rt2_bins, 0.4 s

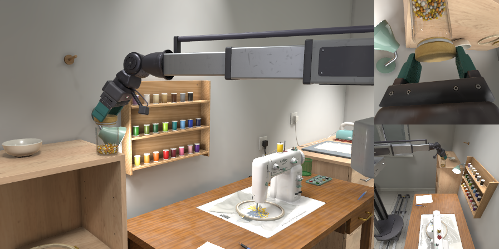R 818 322 487, 51 33 -80, -55 84 0, 68. Base. Camera -74 791 602, 73 -66 -15, -67 -74 0

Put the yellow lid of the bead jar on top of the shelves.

0 131 176 125 125 134 103 98 128 128 128
